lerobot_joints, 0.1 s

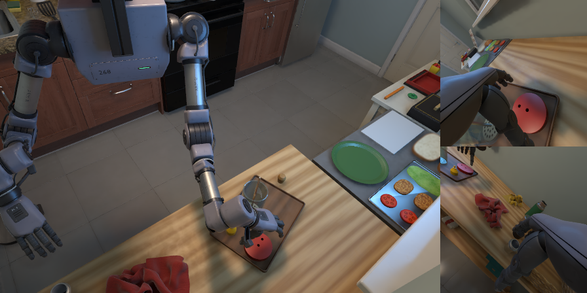R joints 0 28 128 40 -86 -8, 440 -300 199, 0 0 -100, 86 50 0, 96, tips 15 -12 123, 26 105 124, 5 106 125, -16 106 122, -40 102 103. L joints 33 -5 55 -41 -90 93, 581 332 91, 0 0 -100, -1 -100 0, 96, tips 16 22 118, 27 -114 119, 5 -114 120, -17 -114 117, -41 -106 101. Torso joints 553. Base. Camera 927 12 998, -63 25 -74, 30 95 7
{"right_j1.pos": 0.0, "right_j2.pos": 28.5, "right_j3.pos": 128.0, "right_j4.pos": 40.4, "right_j5.pos": -86.2, "right_j6.pos": -8.2, "right_grip.pos": 100, "right_thumb_x.pos": 15.0, "right_thumb_y.pos": -12.1, "right_thumb_z.pos": 123.0, "right_index_x.pos": 25.9, "right_index_y.pos": 105.5, "right_index_z.pos": 124.4, "right_middle_x.pos": 5.0, "right_middle_y.pos": 106.4, "right_middle_z.pos": 125.3, "right_ring_x.pos": -16.1, "right_ring_y.pos": 106.2, "right_ring_z.pos": 121.7, "right_little_x.pos": -39.7, "right_little_y.pos": 102.0, "right_little_z.pos": 103.2, "left_j1.pos": 33.4, "left_j2.pos": -4.8, "left_j3.pos": 55.2, "left_j4.pos": -40.9, "left_j5.pos": -90.3, "left_j6.pos": 92.5, "left_grip.pos": 100, "left_thumb_x.pos": 15.6, "left_thumb_y.pos": 22.1, "left_thumb_z.pos": 117.8, "left_index_x.pos": 26.9, "left_index_y.pos": -113.7, "left_index_z.pos": 119.4, "left_middle_x.pos": 5.0, "left_middle_y.pos": -114.2, "left_middle_z.pos": 120.5, "left_ring_x.pos": -16.9, "left_ring_y.pos": -114.0, "left_ring_z.pos": 117.1, "left_little_x.pos": -40.6, "left_little_y.pos": -106.1, "left_little_z.pos": 100.6, "t1.pos": 553.2, "forward.pos": 0.0, "left.pos": 0.0, "turn_left.pos": 0.0}

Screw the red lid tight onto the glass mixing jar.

{"right_j1.pos": 0.0, "right_j2.pos": 28.5, "right_j3.pos": 128.0, "right_j4.pos": 40.4, "right_j5.pos": -86.2, "right_j6.pos": -8.3, "right_grip.pos": 100, "right_thumb_x.pos": 15.0, "right_thumb_y.pos": -12.0, "right_thumb_z.pos": 123.1, "right_index_x.pos": 25.9, "right_index_y.pos": 105.4, "right_index_z.pos": 124.4, "right_middle_x.pos": 5.0, "right_middle_y.pos": 106.3, "right_middle_z.pos": 125.3, "right_ring_x.pos": -16.1, "right_ring_y.pos": 106.1, "right_ring_z.pos": 121.8, "right_little_x.pos": -39.7, "right_little_y.pos": 102.0, "right_little_z.pos": 103.2, "left_j1.pos": 33.4, "left_j2.pos": -4.7, "left_j3.pos": 54.4, "left_j4.pos": -40.8, "left_j5.pos": -89.7, "left_j6.pos": 93.0, "left_grip.pos": 100, "left_thumb_x.pos": 15.0, "left_thumb_y.pos": 19.6, "left_thumb_z.pos": 118.7, "left_index_x.pos": 27.1, "left_index_y.pos": -112.1, "left_index_z.pos": 120.4, "left_middle_x.pos": 5.0, "left_middle_y.pos": -113.2, "left_middle_z.pos": 121.0, "left_ring_x.pos": -17.4, "left_ring_y.pos": -113.9, "left_ring_z.pos": 117.2, "left_little_x.pos": -41.2, "left_little_y.pos": -109.0, "left_little_z.pos": 98.1, "t1.pos": 553.1, "forward.pos": 0.0, "left.pos": 0.0, "turn_left.pos": 0.0}
